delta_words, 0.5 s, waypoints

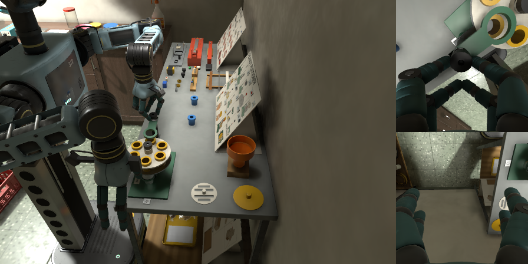R -162 484 360, 0 100 0, 6 0 100, 112, tips 19 -66 131, 19 66 131, -19 66 131, -19 -66 131. L -174 563 785, 1 100 1, -67 1 -74, 22, tips 18 18 131, 19 -20 131, -19 -6 127, -19 6 127. Base. Camera 1631, 0 64 77, 100 0 0

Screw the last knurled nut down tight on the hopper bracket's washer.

R near 1t500500500i500500500m500500500r500500500 L right 22 down 1 away 7 cw 71 close 15t500487496i500522491m500507497r500493497 B500500500
